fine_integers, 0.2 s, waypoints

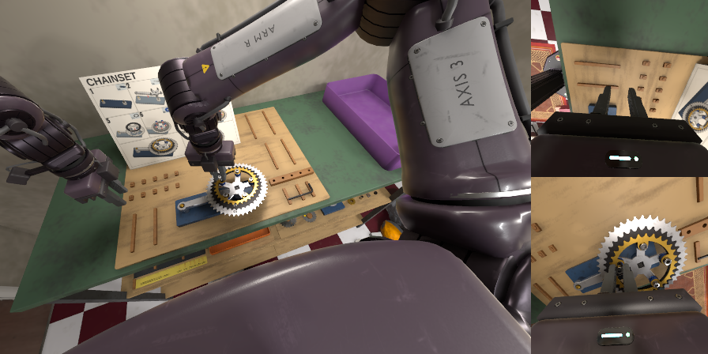R 448 6 962, 0 0 -100, -32 -95 0, 11. L 464 269 970, 0 0 -100, 100 0 0, 30. Base. Camera 123 -22 1389, 53 -19 -83, -33 -94 0
44755,587,96219,30994,-5130,-61,1133,46377,26894,96975,-22186,-22213,51,3013,0,0,0

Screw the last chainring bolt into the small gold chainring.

44697,520,95851,31163,-3865,-73,163,46391,26864,96976,-22292,-22115,34,3013,2,-1,2
